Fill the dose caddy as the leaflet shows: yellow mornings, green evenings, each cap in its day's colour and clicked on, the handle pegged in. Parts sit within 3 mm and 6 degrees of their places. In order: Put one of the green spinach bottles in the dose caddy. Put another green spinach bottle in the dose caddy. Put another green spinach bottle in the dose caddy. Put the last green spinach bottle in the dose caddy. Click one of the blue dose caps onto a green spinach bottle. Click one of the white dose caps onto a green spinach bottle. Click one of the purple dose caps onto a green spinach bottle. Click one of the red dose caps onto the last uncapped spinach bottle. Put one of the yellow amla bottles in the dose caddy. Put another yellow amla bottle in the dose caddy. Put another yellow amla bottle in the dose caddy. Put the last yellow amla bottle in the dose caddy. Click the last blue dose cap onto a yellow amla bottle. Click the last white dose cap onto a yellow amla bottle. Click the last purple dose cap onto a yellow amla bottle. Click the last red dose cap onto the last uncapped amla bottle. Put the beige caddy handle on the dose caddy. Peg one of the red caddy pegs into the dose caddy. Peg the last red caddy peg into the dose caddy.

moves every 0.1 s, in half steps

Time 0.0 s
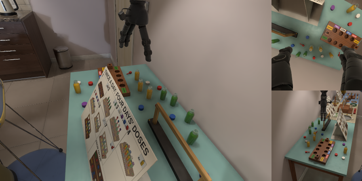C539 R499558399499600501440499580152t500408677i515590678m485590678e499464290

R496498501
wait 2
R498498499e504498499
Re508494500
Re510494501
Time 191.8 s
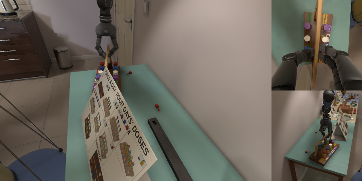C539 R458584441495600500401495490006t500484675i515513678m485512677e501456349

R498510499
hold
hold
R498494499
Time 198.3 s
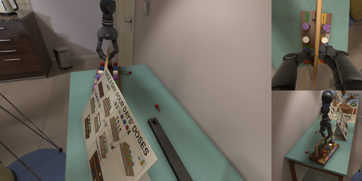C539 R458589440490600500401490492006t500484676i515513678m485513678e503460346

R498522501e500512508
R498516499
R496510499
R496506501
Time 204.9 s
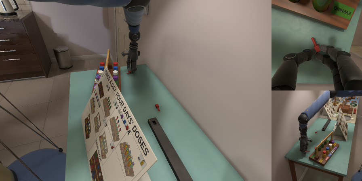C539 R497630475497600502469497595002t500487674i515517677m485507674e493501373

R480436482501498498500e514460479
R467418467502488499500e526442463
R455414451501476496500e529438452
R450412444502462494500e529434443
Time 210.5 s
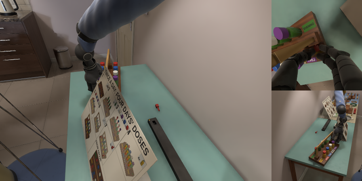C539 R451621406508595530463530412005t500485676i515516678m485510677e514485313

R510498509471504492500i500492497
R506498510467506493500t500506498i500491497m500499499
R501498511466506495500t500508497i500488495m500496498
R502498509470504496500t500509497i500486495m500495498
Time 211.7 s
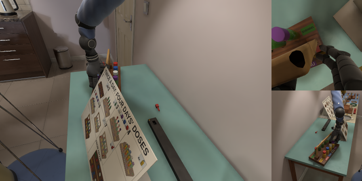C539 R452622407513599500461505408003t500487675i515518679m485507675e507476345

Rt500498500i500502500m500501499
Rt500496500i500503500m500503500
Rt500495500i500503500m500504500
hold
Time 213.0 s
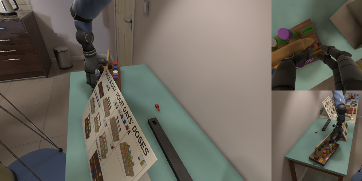C539 R450613405513599500461506408014t500479676i515521679m485511675e506469344

Ri500499499m500506502
Rm500507502
R498498501t500500501m500505502
hold
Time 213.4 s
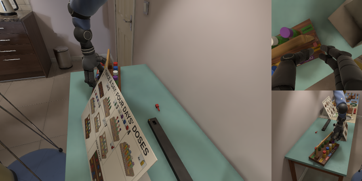C539 R449612405513599500460505408017t500479676i515520678m485518677e506468344

hold
R496496501
Rm500501500
hold
hold
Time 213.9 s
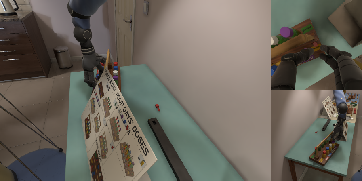C539 R449612405513599500460505408018t500479677i515520678m485519678e506468344

R494478492t500492500i500508500m500508500
R490456481500504500500m500508500
R489436464502516499500
R491428448502532499500e503448449
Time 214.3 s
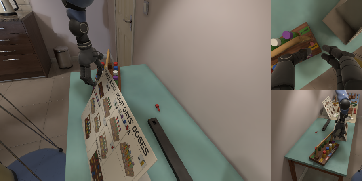C539 R448602399513599500453507412033t500472677i515527678m485527678e506462340

R503430447502546499500e505450439
R515444456502556499500e508462438
R533460469502566499500e510476438
R548472481504572499500e511488435
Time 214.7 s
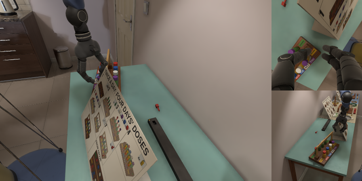C539 R453591391513599497420509441034t500471677i515527678m485527678e507453328

R554482489504574499500e509494442
R555488494504576499500
R556494500504576499500
R557498502505574497500
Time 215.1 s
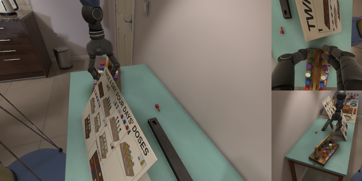C539 R466589390511599494401510494034t500471677i515527678m485527678e509453316

R557500502505574497500e508514463
R557502504505574497500e507512467
R557504504505574497500e509520465
R555508504505574497500e509524467
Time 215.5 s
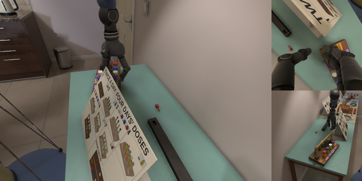C539 R479591390507599492413510548034t500471677i515527678m485527678e511456310

R557512502507576496500e509530465
R555514502507574498500e509532467
R553516501507574498500e508532471
R551520501505574497500e507532473
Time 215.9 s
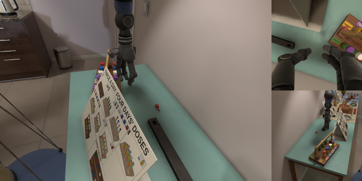C539 R492595391504600493452509588034t500471677i515527678m485527678e512462303

R550522498505574497500e507534473
R550524498507574498500e506534470
R550524498507574496500
R550528497505574495500
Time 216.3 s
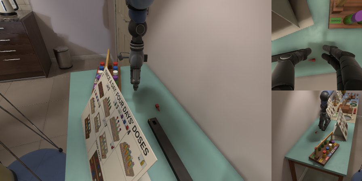C539 R503601390502600495506505600034t500471677i515527678m485527678e513469298

R550526497505574497500
R549528496507574498500e504540476
R552528499507576496500e504534478
R557530496507574498500e502536476
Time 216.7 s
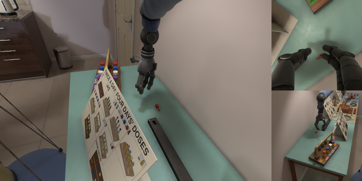C539 R515607390501600497559502581034t500471677i515527678m485527678e514476293

R565538496507568498500e502542484
R569544495505558497500
R563544498503540497500
R548544498503520497500
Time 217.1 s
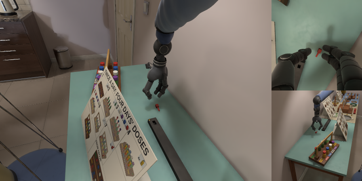C539 R529618389500600499585500553034t500471677i515527678m485527678e515484292

R529530499503508497500
R513518497
R502508499
R500502500
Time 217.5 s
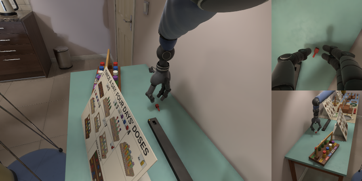C539 R533622389501600500586499552034t500471677i515527678m485527678e515488292

hold
hold
hold
R498508499500496500500t500502499i500499500m500499500
R501520498500494500500t500508498i500495499m500495499
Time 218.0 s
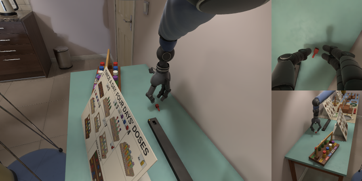C539 R533624389501600501585499553032t500472676i515527678m485527678e515488292

R501532496500492500500t500502500i500499500m500499500e502518509
R503538497500492500500t500508498i500494499m500494499e501518513
R501530498t500498501i500499501m500499501
R498518499t500504499i500497499m500497499
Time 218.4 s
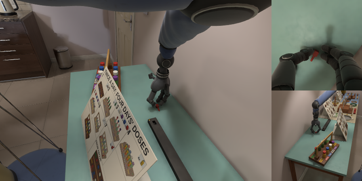C539 R534631388501600500582499557023t500477676i515523678m485523678e515491293

R496506501t500496502i500501501m500501501
R496500501t500497501
hold
Rt500496501
hold
Rt500496501i500501500m500501500
Rt500502501i500496500m500496500
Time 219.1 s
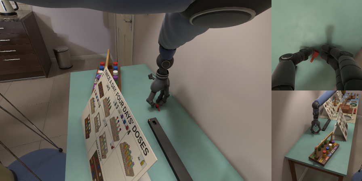C539 R534631388501600501582499557025t500476676i515523678m485523678e515492294

Rt500507501i500493500m500493500
Rt500504499i500496499m500496499
Rt500511496i500492497m500492497
Rt500514494i500489496m500489496
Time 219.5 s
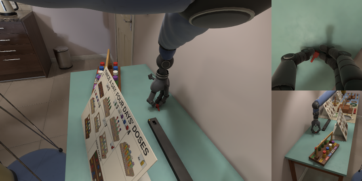C539 R534632388501600501582499557010t500483674i515516676m485516677e515492294

Rt500512496
hold
Rm500490497
Rm500489497
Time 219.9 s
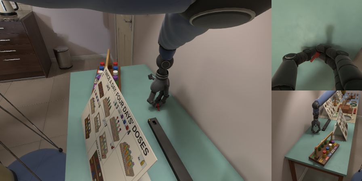C539 R534632388501600501582499557003t500487674i515508674m485517677e515492294

R498492501i500499500
R496484501m500488496
R485464509
R469446517500498500500
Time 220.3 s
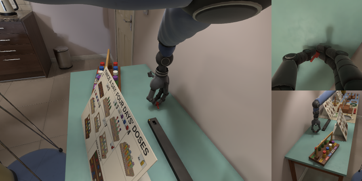C539 R532627389501600501582498557003t500486674i515507674m485516678e515491293

R448436532498494499500e502468517
R431434544498490501500e499466535
R422436554497486503500e500468548
R420442554495480505500
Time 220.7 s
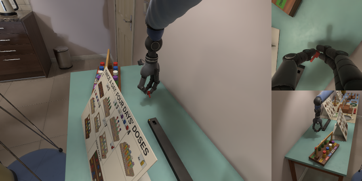C539 R518613399500600500577500564003t500486674i515507674m485516678e515484298

R419438558495472505500
R418448555492468506500e495470569
R420440560492464506500e490456580
R420440560492462508500e482434593
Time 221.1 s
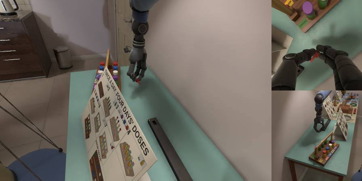C539 R501602411497600495559505581003t500486674i515507674m485516678e514475313

R422440560492462508500e478432593
R422442560492462508500e474446592
R420446560492464508500e468444593
R419448559494462507500e458432597
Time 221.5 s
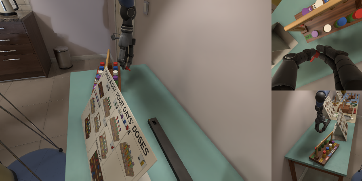C539 R484590424494599489533513593003t500486674i515507674m485516678e508461333

R415450558494462507500e457442594
R409456555492462508500e458462590
R408464553492462508500
R404472554492462506500e444464597
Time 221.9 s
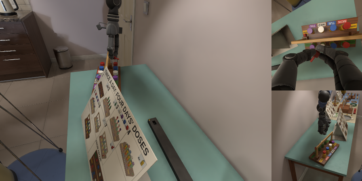C539 R465582435494598482505519598003t500486674i515507674m485516678e498450353

R403482555494462507500t500507498i500499500m500487495e432454602
R402492559494462507500e430470604
R409508563492464506500e434500605
R418524568492464506500e434520605
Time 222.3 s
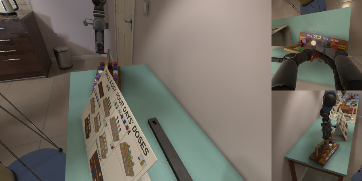C539 R444582448496597475476523594002t500486675i515506674m485516678e483444376

R436546572494464509500e432534604
R451562576494464507500
R470574575495468505500
R481580572497472505500e442576582
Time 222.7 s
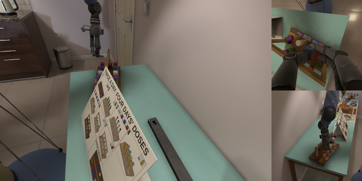C539 R436596464498595469452526584002t500486675i515506674m485516678e467453398

R494588564499478504500e451588570
R502588556499484502500e451584562
R503580544502490501500e459570547
R504568532502494499500
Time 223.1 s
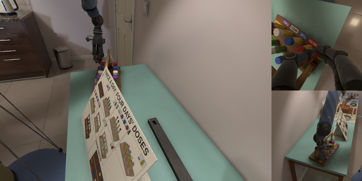C539 R435615475498594467442526577002t500486675i515506674m485516678e456469411

R504548516
R501528504
R502512501
hold
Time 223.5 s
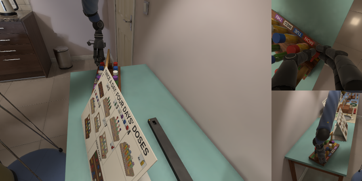C539 R436621477499595468442526577002t500486675i515506674m485516678e454475414

hold
R502498499i500499500m500486494
hold
R502498499
